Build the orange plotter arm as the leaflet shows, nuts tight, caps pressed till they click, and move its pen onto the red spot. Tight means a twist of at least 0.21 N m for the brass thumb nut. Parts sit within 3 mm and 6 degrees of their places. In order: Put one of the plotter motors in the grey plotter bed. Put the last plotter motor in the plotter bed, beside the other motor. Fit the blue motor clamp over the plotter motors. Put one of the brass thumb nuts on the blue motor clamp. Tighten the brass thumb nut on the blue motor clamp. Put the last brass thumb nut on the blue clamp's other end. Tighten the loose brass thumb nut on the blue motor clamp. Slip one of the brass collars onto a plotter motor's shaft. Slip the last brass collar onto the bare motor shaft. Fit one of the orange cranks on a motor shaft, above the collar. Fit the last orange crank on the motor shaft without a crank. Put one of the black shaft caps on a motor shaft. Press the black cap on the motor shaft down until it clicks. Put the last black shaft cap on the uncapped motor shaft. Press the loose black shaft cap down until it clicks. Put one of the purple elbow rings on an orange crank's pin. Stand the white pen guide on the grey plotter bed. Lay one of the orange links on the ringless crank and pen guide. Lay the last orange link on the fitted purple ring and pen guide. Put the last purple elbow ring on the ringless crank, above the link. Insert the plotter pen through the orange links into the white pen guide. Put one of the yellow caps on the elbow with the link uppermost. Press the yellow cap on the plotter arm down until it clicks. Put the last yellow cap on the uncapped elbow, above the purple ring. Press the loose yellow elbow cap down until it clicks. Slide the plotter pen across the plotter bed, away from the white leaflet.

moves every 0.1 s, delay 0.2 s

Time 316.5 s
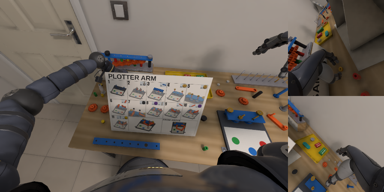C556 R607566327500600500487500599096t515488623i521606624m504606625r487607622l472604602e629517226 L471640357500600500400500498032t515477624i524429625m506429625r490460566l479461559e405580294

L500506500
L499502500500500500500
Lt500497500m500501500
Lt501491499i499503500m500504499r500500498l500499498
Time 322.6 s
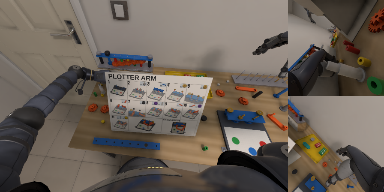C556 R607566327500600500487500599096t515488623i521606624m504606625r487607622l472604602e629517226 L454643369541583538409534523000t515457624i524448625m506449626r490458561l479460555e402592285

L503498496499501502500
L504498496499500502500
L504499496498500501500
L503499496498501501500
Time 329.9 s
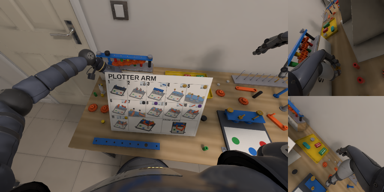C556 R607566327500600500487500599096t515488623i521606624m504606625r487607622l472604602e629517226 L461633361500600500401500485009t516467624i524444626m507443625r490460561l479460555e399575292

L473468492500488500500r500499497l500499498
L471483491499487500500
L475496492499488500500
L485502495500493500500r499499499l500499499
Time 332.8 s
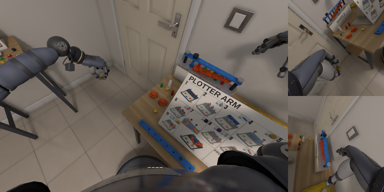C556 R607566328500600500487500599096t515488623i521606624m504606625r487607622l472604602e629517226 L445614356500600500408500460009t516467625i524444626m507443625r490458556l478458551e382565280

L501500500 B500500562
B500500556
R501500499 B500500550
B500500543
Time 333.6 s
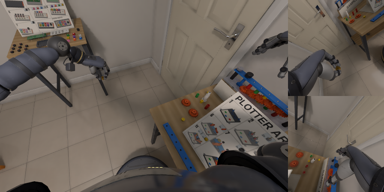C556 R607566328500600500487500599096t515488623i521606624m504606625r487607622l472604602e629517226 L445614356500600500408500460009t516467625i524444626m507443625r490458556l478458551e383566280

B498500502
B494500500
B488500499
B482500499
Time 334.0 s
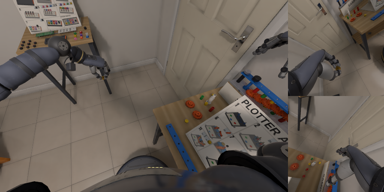C556 R607566327500600500487500599096t515488623i521606624m504606625r487607622l472604602e629517225 L445614356500600500408500460009t516467625i524444626m507443625r490458556l478458551e383566281

B476500499
L500498498 B470500500
B465500500
B460500500
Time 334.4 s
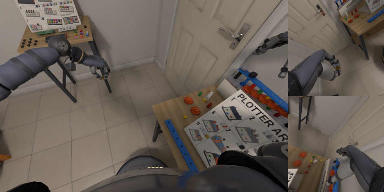C556 R607566327500600500487500599096t515488623i521606624m504606625r487607622l472604602e629517225 L445615356500600500408500460009t516467625i524444626m507443625r490458556l478458551e383566281

B455500500
B450500500
R500499498 B446500499
B442500499
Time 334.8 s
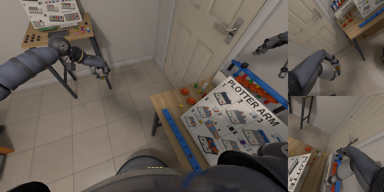C556 R607566327500600500487500599096t515488623i521606624m504606625r487607622l472604602e629517225 L445614356500600500408500460009t516467625i524444626m507443625r490458556l478458551e383565280

B439500500
B436500500
B433500500
B431500499
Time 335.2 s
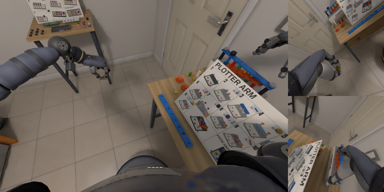C556 R607566327500600500487500599096t515488623i521606624m504606625r487607622l472604602e629517222 L445614356500600500408500460009t516467625i524444626m507443625r490458556l478458551e383565277

B430500499
B429500500
B428500500
B428500500
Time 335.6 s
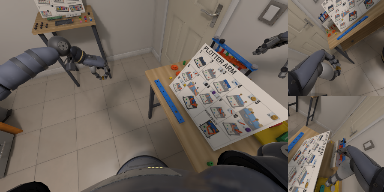C556 R607566327500600500487500599096t515488623i521606624m504606625r487607622l472604602e629517226 L445614356500600500408500460009t516467625i524444626m507443625r490458556l478458551e383566281

B429500500
B430500500
B431500499
B433500499
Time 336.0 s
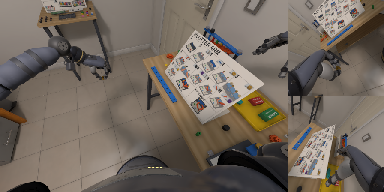C556 R607566327500600500487500599096t515488623i521606624m504606625r487607622l472604602e629517226 L445614356500600500408500460009t516467625i524444626m507443625r490458556l478458551e383566281

B436500500
B439500500
B443500500
B447500499
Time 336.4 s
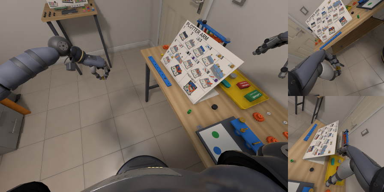C556 R607566327500600500487500599096t515488623i521606624m504606625r487607622l472604602e629517226 L445614356500600500408500460009t516467625i524444626m507443625r490458556l478458551e383566281

B451500499
B455500500
B460500500
B465500500
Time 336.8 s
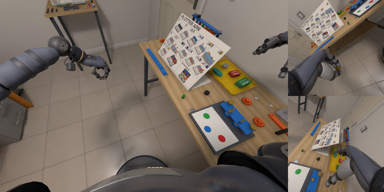C556 R607566327500600500487500599096t515488623i521606624m504606625r487607622l472604602e629517226 L445614356500600500408500460009t516467625i524444626m507443625r490458556l478458551e383566281

B470500500
B476500500
B482500500
B488500500
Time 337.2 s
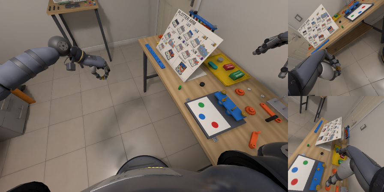C556 R607566328500600500487500599096t515488623i521606624m504606625r487607622l472604602e629517225 L445614356500600500408500460009t516467625i524444626m507443625r490458556l478458551e383566280

hold
B499500498
B500500493
B500500485
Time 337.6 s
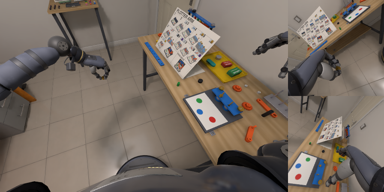C556 R607566328500600500487500599096t515488623i521606624m504606625r487607622l472604602e629517226 L445614356500600500408500460009t516467625i524444626m507443625r490458556l478458551e383566281

B500500476
R501500498 B500500469
R501500499 L501500500 B500500463
R501500500 B500500457
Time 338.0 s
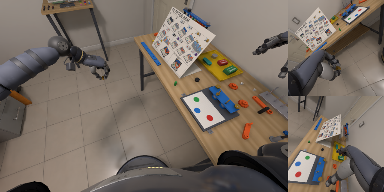C556 R607566327500600500487500599096t515488623i521606624m504606625r487607622l472604602e629517226 L445614356500600500408500460009t516467625i524444626m507443625r490458556l478458551e383566281

L501500500 B500500450
B500500444
B500500439
R501500499 B500500434
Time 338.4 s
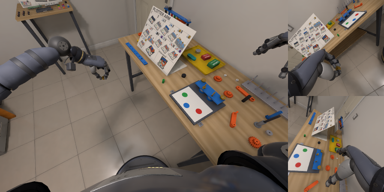C556 R607566327500600500487500599096t515488623i521606624m504606625r487607622l472604602e629517225 L446614356500600500408500460009t516467625i524444626m507443625r490458556l478458551e383566281

B500500430
L500500500 B500500427
R500500499 B500500424
L501500500 B500500421
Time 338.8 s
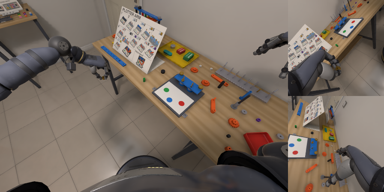C556 R607566327500600500487500599096t515488623i521606624m504606625r487607622l472604602e629517222 L446614356500600500408500460009t516467625i524444626m507443625r490458556l478458551e385566284

B500500419
B500500419
B500500419
B500500419
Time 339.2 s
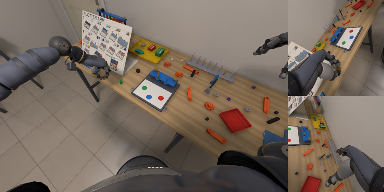C556 R608566327500600500487500599096t515488623i521606624m504606625r487607622l472604602e629517225 L446614356500600500408500460009t516467625i524444626m507443625r490458556l478458551e383566281

B500500420
B500500422
B500500425
B500500428
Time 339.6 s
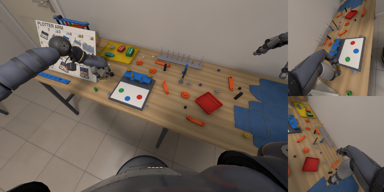C556 R608566327500600500487500599096t515488623i521606624m504606625r487607622l472604602e629517221 L446614356500600500408500460009t516467625i524444626m507443625r490458556l478458551e385566285

B500500432
L499499500 B500500436
B500500441
B500500447
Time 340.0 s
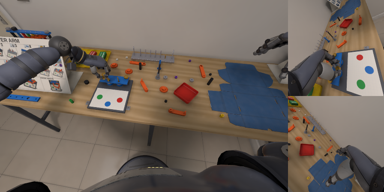C556 R607566327500600500487500599096t515488623i521606624m504606625r487607622l472604602e629517225 L446614356500600500408500460009t516467625i524444626m507443625r490458556l478458551e383566281

L499500499 B500500454
R499499500 B500500460
B500500466
R499500501 B500500473
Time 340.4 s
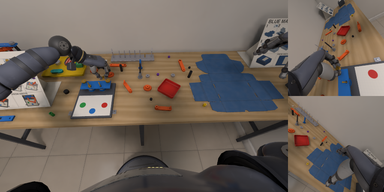C556 R607566327500600500487500599096t515488623i521606624m504606625r487607622l472604602e629517223 L446614356500600500408500460009t516467625i524444626m507443625r490458556l478458551e384565283

L499500500 B500500481
B500500488
R498499500
L499500499
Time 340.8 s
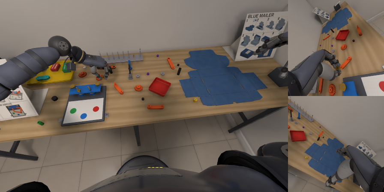C556 R607566327500600500487500599096t515488623i521606624m504606625r487607622l472604602e629517225 L445614356500600500408500460009t516467625i524444626m507443625r490458556l478458551e383566281

R499500500
hold
hold
L491500497500497500500
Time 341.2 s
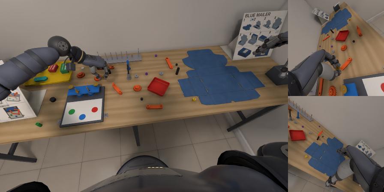C556 R607566327500600500487500599096t515488623i521606624m504606625r487607622l472604602e629517226 L445614356500600500408500460009t516467625i524444626m507443625r490458556l478458551e383566281

L480499494500494500500
L464498490500490500500
L452499487500487500500
L453501487500487500500
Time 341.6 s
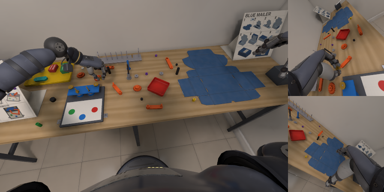C556 R607566327500600500487500599096t515488623i521606624m504606625r487607622l472604602e629517225 L441614355500600500410500456009t516467625i524444626m507443625r490458556l478458551e380565278

L463502490500489500500
L478504494500493500500
L490504498
L497502500
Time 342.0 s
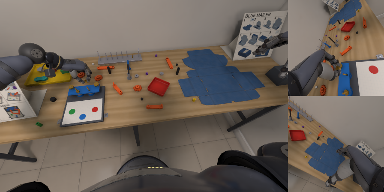C556 R607566327500600500487500599096t515488623i521606624m504606625r487607622l472604602e629517226 L422614350500600500420500440009t516467625i524444626m507443625r490458556l478458551e371563265

hold
hold
hold
hold
L501503500
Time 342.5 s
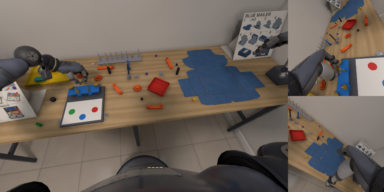C556 R607566327500600500487500599096t515488623i521606624m504606625r487607622l472604602e629517226 L419616349500600500421500438009t516467625i524444626m507443625r490458556l478458551e370564263

L501506501
L501509501
L501511501
L501512501
L501511500
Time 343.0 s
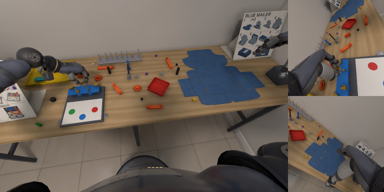C556 R607566327500600500487500599096t515488623i521606624m504606625r487607622l472604602e629517226 L419617349500600500421500438009t516467625i524444626m507443625r490458556l478458551e370564263

L500509500
L500507500
L500504500
L500502500
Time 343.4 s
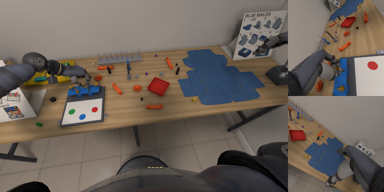C556 R607566327500600500487500599096t515488623i521606624m504606625r487607622l472604602e629517226 L420623350500600500421500438009t516467625i524444626m507443625r490458556l478458551e371566264

hold
L499500500
L499500499
L500501499
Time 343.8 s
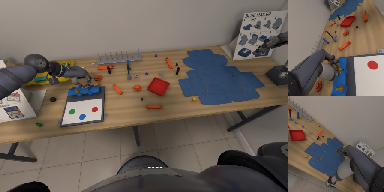C556 R607566327500600500487500599096t515488623i521606624m504606625r487607622l472604602e629517226 L420624350500600500421500438009t516467625i524444626m507443625r490458556l478458551e371567264

L501501500
L501501500
hold
L500501501
